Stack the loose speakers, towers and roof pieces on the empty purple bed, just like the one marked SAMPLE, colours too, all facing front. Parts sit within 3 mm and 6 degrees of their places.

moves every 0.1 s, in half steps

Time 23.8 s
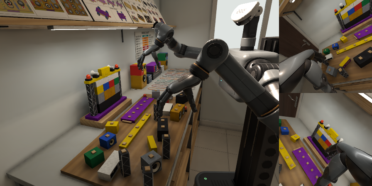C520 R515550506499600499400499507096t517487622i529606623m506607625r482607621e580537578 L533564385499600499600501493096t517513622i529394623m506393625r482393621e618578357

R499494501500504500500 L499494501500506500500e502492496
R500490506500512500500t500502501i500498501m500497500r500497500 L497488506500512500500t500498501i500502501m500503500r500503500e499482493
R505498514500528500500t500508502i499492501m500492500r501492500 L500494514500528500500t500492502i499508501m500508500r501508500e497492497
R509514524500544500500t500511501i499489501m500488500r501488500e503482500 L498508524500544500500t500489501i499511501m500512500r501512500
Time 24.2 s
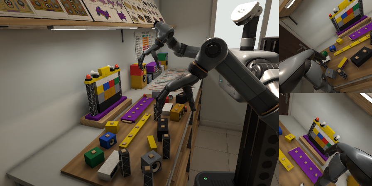C520 R516550508500600499402500522092t517492623i528600625m506602625r483601621e579536578 L533564388499600499597500477092t517508623i528400625m506398625r483399621e618576356

R510528534500560500500t500508501i499489500m500488500r501488500e511456503 L495520532500560500500t500489501i499512500m500512500r501512500
R510536540501570499500t500505500i500496500m500495500r500495500e513442499 L493524537500572500500t500488500i499511500m500512500r501512500
R510538543501576499500t500503500m500499500r500497500e509442492 L493526539501578499500t500496500i500502500m500501500r501506500
R510538543500578500500t500509501i500496501m500498500e506446486 L495526541501580499500t500482500i499510501m500505500r500505500
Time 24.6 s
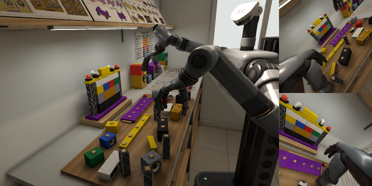C520 R518558517499600500428500569078t517500624i528594625m506594625r483593621e582525577 L531569396500600499570499429071t517496624i528410625m506409625r484411621e613578358

R512536544500578500500t500502500i500498500e503448480 L495526541501580501500t500497500i500503500e467484503
R512536544500578500500t500505500i500497500r500499500e501454475 L495526541501580501500t500490500i500506500e465476500
R513536543501576499500t500514500i500493500m500496500e499460473 L495524541500580500500t500505499i500498499m500502500e459464500
R510538543500576497500t500499500i500501500m500499500e496466473 L493526542500580500500t500504500e456452500
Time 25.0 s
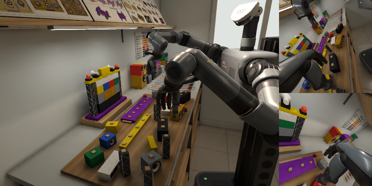C520 R521567527500600500479500598062t517510624i527587625m506590625r483592621e582515573 L530575405499600499516499401059t517490624i527415625m506413625r484413621e605573359

R510538543499578499500i500502500e496468473 L492526541500578500500i500498500e456442500
R512538544500578500500m500502500e496472473 L495526541500578500500t500502500e450440506
R512538544501578499500e495478474 L495524541501578499500e443446515
R512538544501576499500e495482474 L495524541501578499500e439454525
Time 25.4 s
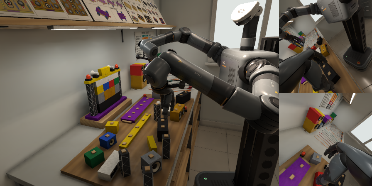C520 R523575537500600500538500592072t517503624i528591625m506592625r483592621e581509567 L529581414500600499457499410063t517493624i527413625m506413625r484413621e593560361

R512538544500576500500e495498489 L495526541501580501500e440460532
R512536544500578500500e493522507 L495528541501580501500e441462539
R510538546499578499500e491534520 L496526542500578500500e441462542
R511540547499576499500 L496526542500578500500e445464547
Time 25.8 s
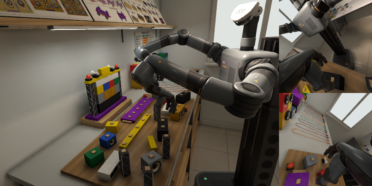C520 R525584547499600500584500554072t517502624i528591625m506592625r483592621e580512567 L528587423500600500413500451063t517493624i527414625m506413625r484413621e580552369

R513540546501576499500 L495526541500578500500e446460551
R513538543500574500500e501524518 L495526538500576500500e453452550
R510532537500564500500e512530533 L496522531500564500500e466456546
R508526528500552500500e510532534 L499520525500550503500e475466535
